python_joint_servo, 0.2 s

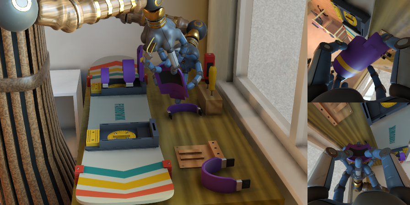R joints -68 -41 41 127 37 -66 -72, 422 -147 302, 25 43 -87, -33 88 34, 56, tips 0 -38 179, 38 0 179, 0 38 179, -38 0 179. L joints -17 9 3 69 57 -96 -109, 447 -105 215, -43 -76 -49, 25 43 -87, 178, tips 0 96 178, 60 0 181, 0 -101 180, -59 0 181. Torso joints 674. Base. Camera 233 -1559 743, 9 92 -38, 99 -10 -1
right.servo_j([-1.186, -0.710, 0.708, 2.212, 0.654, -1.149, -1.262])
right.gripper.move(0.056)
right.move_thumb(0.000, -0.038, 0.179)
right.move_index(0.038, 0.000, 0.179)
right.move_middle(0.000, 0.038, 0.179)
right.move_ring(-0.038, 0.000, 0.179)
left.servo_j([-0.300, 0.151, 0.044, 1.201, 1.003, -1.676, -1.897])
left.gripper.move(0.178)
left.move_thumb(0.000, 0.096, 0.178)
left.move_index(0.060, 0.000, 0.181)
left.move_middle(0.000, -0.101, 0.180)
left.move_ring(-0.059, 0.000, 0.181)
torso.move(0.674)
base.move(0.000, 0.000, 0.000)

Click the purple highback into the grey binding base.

right.servo_j([-1.188, -0.698, 0.697, 2.190, 0.642, -1.135, -1.264])
right.move_middle(0.000, 0.037, 0.179)
left.servo_j([-0.300, 0.151, 0.044, 1.202, 1.003, -1.676, -1.897])
left.gripper.move(0.164)
left.move_thumb(0.000, 0.082, 0.180)
left.move_index(0.082, 0.000, 0.182)
left.move_middle(0.000, -0.086, 0.183)
left.move_ring(-0.081, 0.000, 0.181)
